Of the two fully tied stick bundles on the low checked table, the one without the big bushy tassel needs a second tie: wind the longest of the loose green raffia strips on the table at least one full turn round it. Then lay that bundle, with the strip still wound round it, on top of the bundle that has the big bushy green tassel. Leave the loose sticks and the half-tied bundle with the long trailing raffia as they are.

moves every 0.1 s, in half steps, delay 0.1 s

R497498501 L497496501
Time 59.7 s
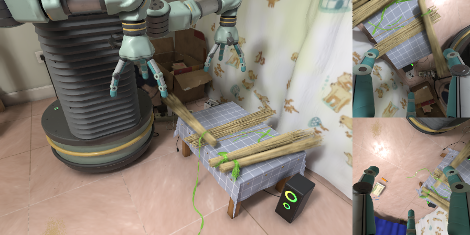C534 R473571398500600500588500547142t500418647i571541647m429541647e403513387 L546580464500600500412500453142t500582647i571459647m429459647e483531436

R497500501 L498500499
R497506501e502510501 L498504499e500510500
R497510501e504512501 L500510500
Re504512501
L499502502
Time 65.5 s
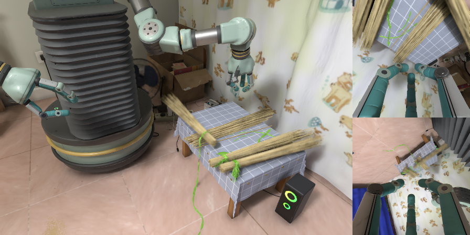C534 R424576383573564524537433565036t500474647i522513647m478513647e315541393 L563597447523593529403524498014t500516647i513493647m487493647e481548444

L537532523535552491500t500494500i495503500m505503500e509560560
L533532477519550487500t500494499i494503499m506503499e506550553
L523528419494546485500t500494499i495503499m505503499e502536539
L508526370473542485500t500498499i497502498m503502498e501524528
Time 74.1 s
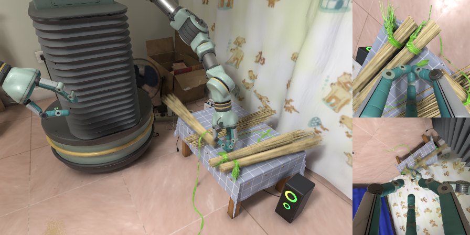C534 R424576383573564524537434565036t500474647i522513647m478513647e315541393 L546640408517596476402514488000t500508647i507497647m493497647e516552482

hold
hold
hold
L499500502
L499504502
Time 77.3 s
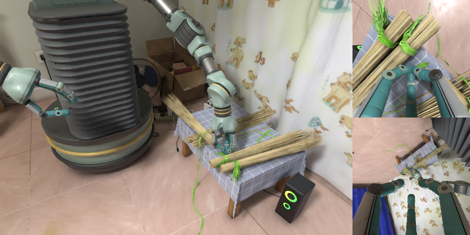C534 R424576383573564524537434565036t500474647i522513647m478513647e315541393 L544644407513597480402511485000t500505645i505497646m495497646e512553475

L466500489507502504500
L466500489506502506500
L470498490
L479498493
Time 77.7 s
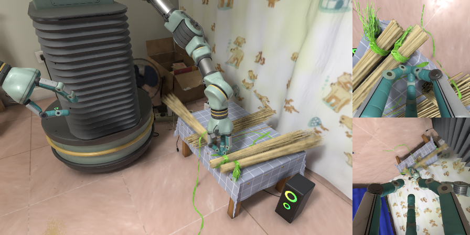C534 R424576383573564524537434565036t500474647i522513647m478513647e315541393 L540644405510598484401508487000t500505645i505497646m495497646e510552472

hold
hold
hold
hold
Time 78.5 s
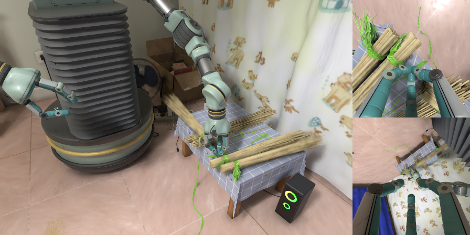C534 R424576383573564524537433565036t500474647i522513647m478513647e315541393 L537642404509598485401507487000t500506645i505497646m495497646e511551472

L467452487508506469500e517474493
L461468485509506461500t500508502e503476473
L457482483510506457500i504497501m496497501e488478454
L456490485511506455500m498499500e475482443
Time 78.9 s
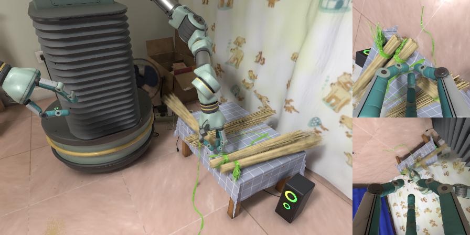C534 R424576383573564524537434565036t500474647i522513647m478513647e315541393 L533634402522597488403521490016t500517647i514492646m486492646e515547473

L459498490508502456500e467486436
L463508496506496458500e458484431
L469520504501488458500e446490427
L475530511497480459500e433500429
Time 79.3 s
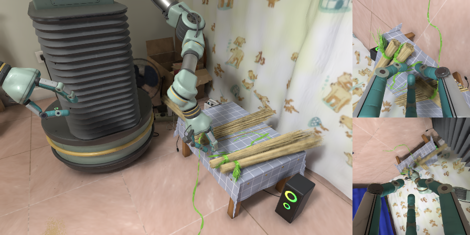C534 R424576383573564524537433565036t500474647i522513647m478513647e315541393 L527634401545589493411544494020t500518647i515491647m485491647e511544464

L480538515494476462500e418516437
L484540518491474463500e408532446
L487534515494478468500e408536459
L487524513496484475500e423534472
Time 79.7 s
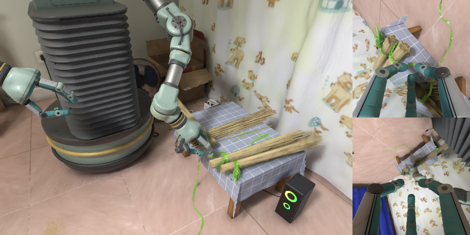C534 R424576383573564524537433565036t500474647i522513647m478513647e315541393 L524639402563577497423562483020t500518647i515491647m485491647e500545454

L491512508497490484500
hold
hold
hold
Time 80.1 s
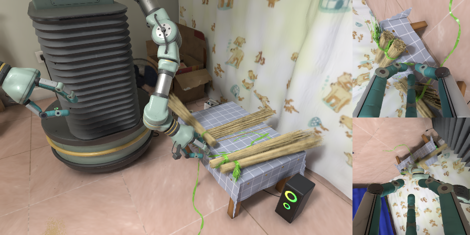C534 R424576383573564524537433565036t500474647i522513647m478513647e315541393 L523642404572570501432570476020t500518647i515491647m485491647e490549450

hold
L506504502t500499500i499501500m501500500
L512510502t500495498i494504497m506503497
L520520503t500499500i499501500m501500500e473518499
L525526502t500495498i493504497m507504497e463522498
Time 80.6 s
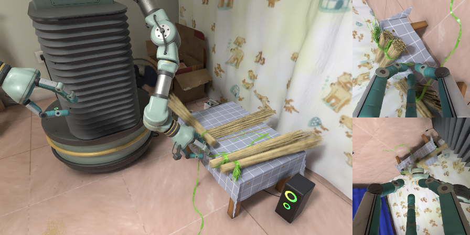C534 R424576383573564524537433565036t500474647i522513647m478513647e315541393 L524643404572569501433570476017t500517646i514492646m486492646e490550451

L525524500t500502501i502499501m498499501e459524497
L521518501t500501501e462522500
Le474516502
L506502502i502499501
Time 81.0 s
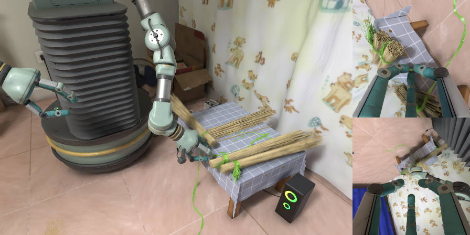C534 R424576383573564524537433565036t500474647i522513647m478513647e315541393 L527647404572569501433570476013t500516646i512493646m488493645e484554450

Lm499500501
hold
hold
hold
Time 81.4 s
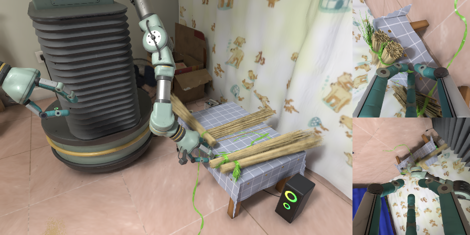C534 R424576383573564524537433565036t500474647i522513647m478513647e315541393 L528648404572570501433570476016t500516647i514492646m486492647e483554450

Lt500507500i495503500m505503500
Lt500517500i490506498m510506498
Lt500523502m510506497
Lt500525502
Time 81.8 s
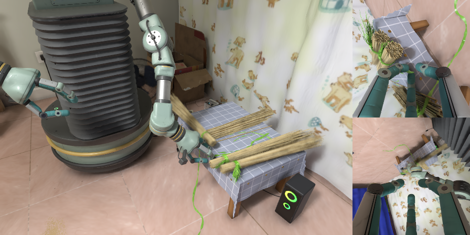C534 R424576383573564524537433565036t500474647i522513647m478513647e315541393 L528648404572569501433570476015t500523647i510494646m489494647e483554450

Lt500526500
Lt500521498m505501498
hold
hold
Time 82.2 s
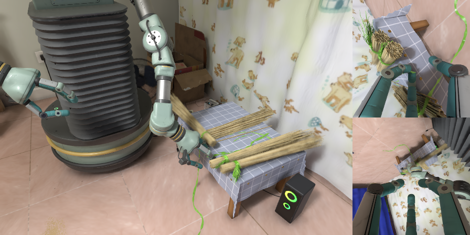C534 R424576383573564524537433565036t500474647i522513647m478513647e315541393 L528648404572569501433570476032t500554648i508497646m491497646e483554450

hold
L496472499
L495446496497498501500
L494408492492494504500
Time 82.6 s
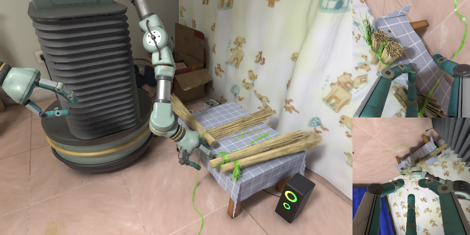C534 R424576383573564524537433565036t500474647i522513647m478513647e315541393 L528648404572569501433570476036t500560647i508497646m491497646e483554450

L497388495487486508500
L501386498479476512500
L506394502472468514500
L507406504470464515500
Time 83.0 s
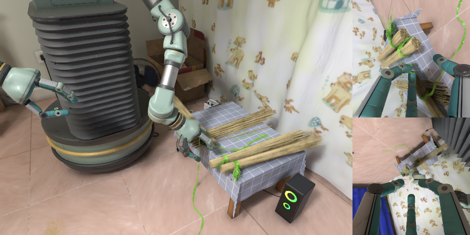C534 R424576383573564524537433565036t500474647i522513647m478513647e315541393 L527633402570572500432566468036t500560646i508497646m491497646e499538448

L509412503467464516500
L509414503467464516500
L511414504467464516500
L511414504467464516500
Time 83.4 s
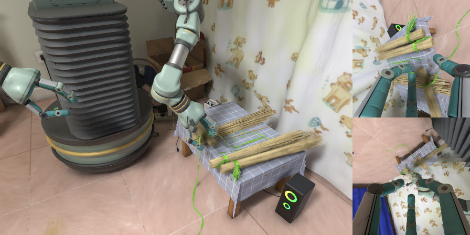C534 R424576383573564524537433565036t500474647i522513647m478513647e315541393 L528619403563577500435553445036t500560646i508497646m491497646e511526452

L511414504467464516500e551436532
L511414504467464516500e546438532
L509414503467464516500
L511414506467464516500
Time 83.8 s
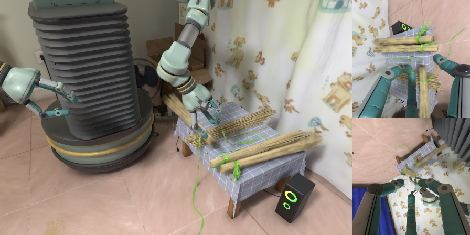C534 R424576383573564524537433565036t500474647i522513647m478513647e315541393 L530606403556583497444535425036t500560646i508497646m491497646e520516457

L511416506467464516500
L511416506468466514500
L509416505468466514500
L509414505468464514500
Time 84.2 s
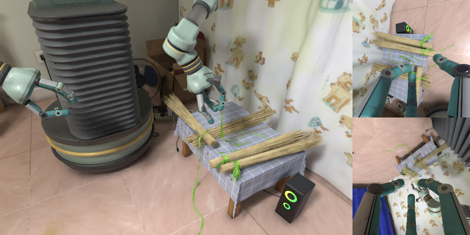C534 R424576383573564524537433565036t500474647i522513647m478513647e315541393 L531593404550586492458516410036t500560646i508497646m491497646e527508465

L511414506467464516500
L511418504467464516500
L513424506467464516500
L517442506467464516500
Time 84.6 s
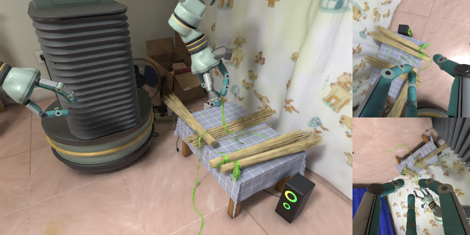C534 R424576383573564524537433565036t500474647i522513647m478513647e315541393 L533580404545588485476496403036t500560646i508497646m491497646e533503474

L520462509467464516500
L524484510467466516500
L528496511466466514500
L530502512466466514500
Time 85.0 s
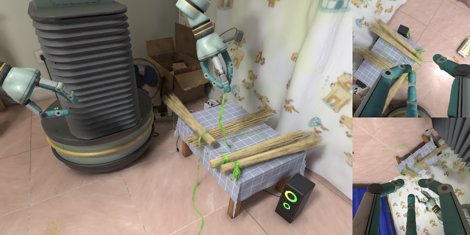C534 R424576383573564524537433565036t500474647i522513647m478513647e315541393 L536572405540589478497477403036t500560646i508497646m491497646e536503482

L530506512465464516500
L530508512467464516500
L534516511467466516500
L546544515475472513500
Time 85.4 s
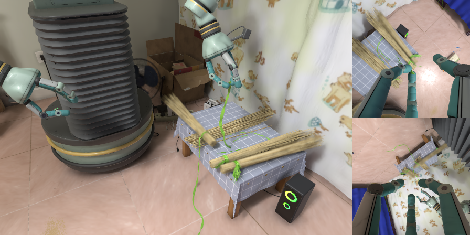C534 R424576383573564524537434565036t500474647i522513647m478513647e315541393 L540573406538587469518460410036t500560646i508497646m491497646e538507490

L557578519480480508500
L566606524
L568620525
L568624525
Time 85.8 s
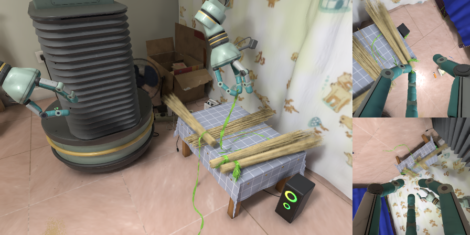C534 R424576383573564524537434565036t500474647i522513647m478513647e315541393 L548583408537585463532451419036t500560646i508497646m491497646e538515497

L566626524
L566626524e480560491
L566626524
L566626522
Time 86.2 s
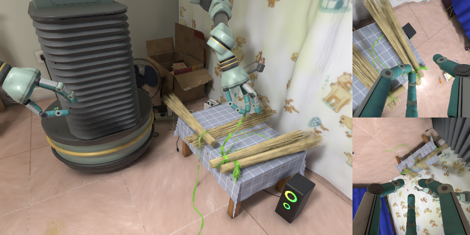C534 R424576383573564524537434565036t500474647i522513647m478513647e315541393 L559604412537585463533451419036t500560646i508497646m491497646e536525498

L561624520
L549614517
L536600512
L523578508
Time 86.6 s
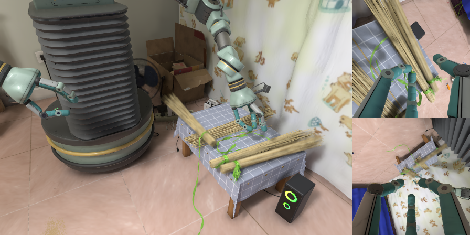C534 R424576383573564524537434565036t500474647i522513647m478513647e315541393 L569624415537585463533451419036t500560646i508497646m491497646e531535494

L513556504
L506530502
hold
hold
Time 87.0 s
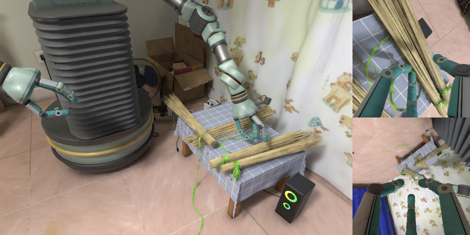C534 R424576383573564524537434565036t500474647i522513647m478513647e315541393 L572635416537585463532450419036t500560646i508497646m491497646e525543489

hold
hold
L499502502
L499510504
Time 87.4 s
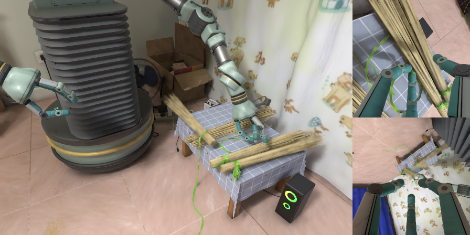C534 R424576383573564524537434565036t500474647i522513647m478513647e315541393 L572636416538585463532450419036t500560646i508497646m491497646e525543488

L501520504
L502526507
L503530505
L503530503
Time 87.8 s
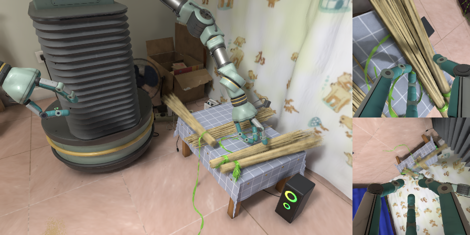C534 R424576383573564524537434565036t500474647i522513647m478513647e315541393 L573639416538585463532450419036t500560646i508497646m491497646e523545487

L502524501
L503518499
hold
hold
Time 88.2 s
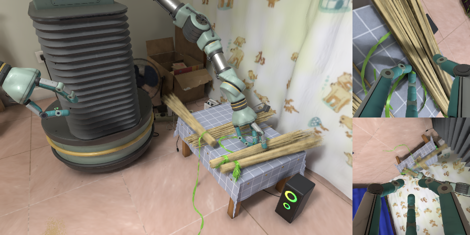C534 R424576383573564524537434565036t500474647i522513647m478513647e315541393 L573644417537585463532450419036t500560646i508497646m491497646e519549482

hold
hold
hold
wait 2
L495496503
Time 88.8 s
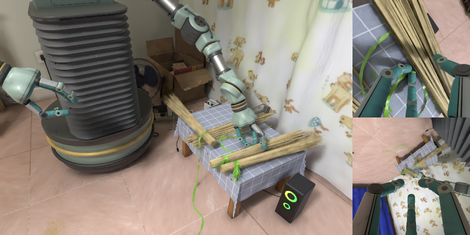C534 R424576383573564524537434565036t500474647i522513647m478513647e315541393 L574644416538585463532450419036t500560646i508497646m491497646e517550481

hold
hold
hold
hold
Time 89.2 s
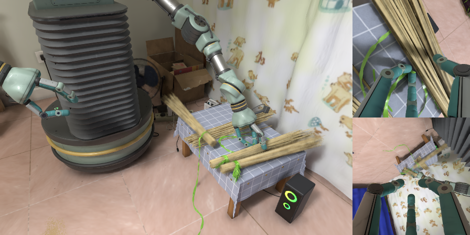C534 R424576383573564524537434565036t500474647i522513647m478513647e315541393 L573644417538585463532450420036t500560646i508497646m491497646e518549481

hold
Lt500482500
Lt500476502
Lt500485505
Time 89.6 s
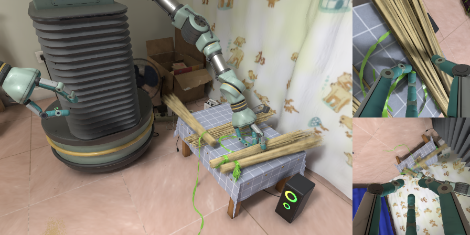C534 R424576383573564524537434565036t500474647i522513647m478513647e315541393 L573644417538585463532450419030t500551647i508497646m491497646e518549482

Lt500490505
Lt500489504i493501496m508501496
L496502505t500487503i494501497m506501497
Lt500483502i495501498m505501498
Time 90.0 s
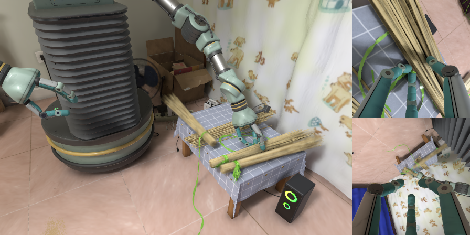C534 R424576383573564524537434565036t500474647i522513647m478513647e315541393 L574643416538584462532449420026t500546653i508497646m492497646e518549482

Lt500483500m509502496
Li492501496m513503494
Li488503494m517504491
Li484505491m519506489
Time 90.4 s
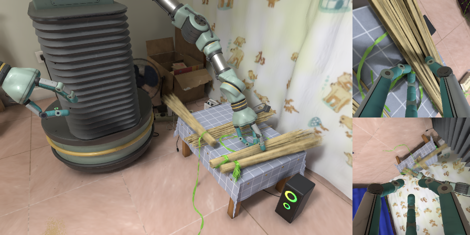C534 R424576383573564524537433565036t500474647i522513647m478513647e315541393 L574643415538584461531449420025t500544655i508496646m493496646e518549482

Li481506489m520507488
Li480507487m519507487
hold
hold
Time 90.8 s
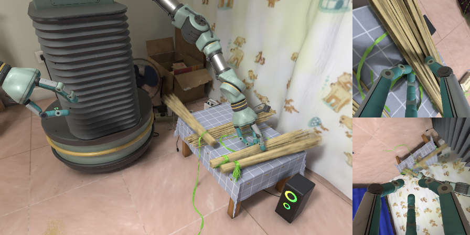C534 R424576383573564524537433565036t500474647i522513647m478513647e315541393 L574643415538584461531449420023t500544655i507497645m494496645e518549482

L496500511
L496496513
L494488513
L494480513
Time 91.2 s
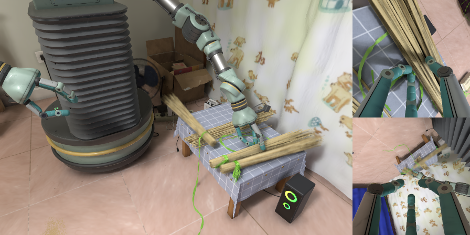C534 R424576383573564524537433565036t500474647i522513647m478513647e315541393 L574643416538584461532449420023t500544655i506497645m494497645e519549482

L494470511
L495462509i495502498m503502498
L495456509t500488499m504504498
L495458509t500492500i497499500
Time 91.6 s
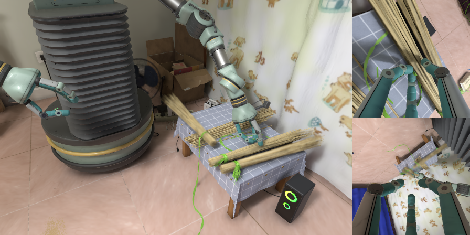C534 R424576383573564524537434565036t500474647i522513647m478513647e315541393 L573639417538585463532450420014t500531654i506500644m493497645e523546487

L496462507i497498500m505501498
L496470505
Li497498499m504501498
hold
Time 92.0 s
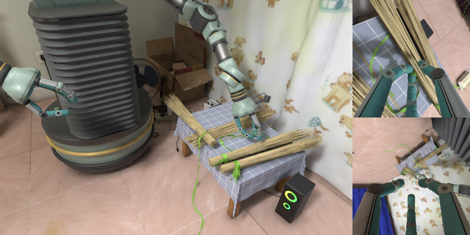C534 R424576383573564524537434565036t500474647i522513647m478513647e315541393 L573634418538585463532450419012t500526654i507499645m492497647e527542492

hold
hold
Lt500506497
Lt500511497
Lt500510496
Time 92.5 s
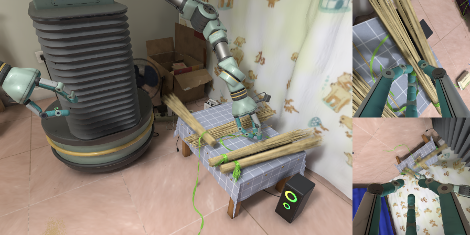C534 R424576383573564524537434565036t500474647i522513647m478513647e315541393 L572633418538585463532450419014t500528653i507499645m492496647e527541492

Lt500512496
Lt500516496
Lt500519497
Lt500516498
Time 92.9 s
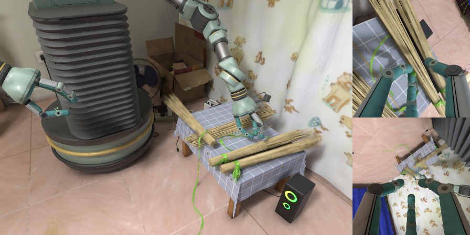C534 R424576383573564524537434565036t500474647i522513647m478513647e315541393 L572633418538585463532450419025t500545648i507499645m492496647e527541492

hold
hold
hold
L498504499504500501500
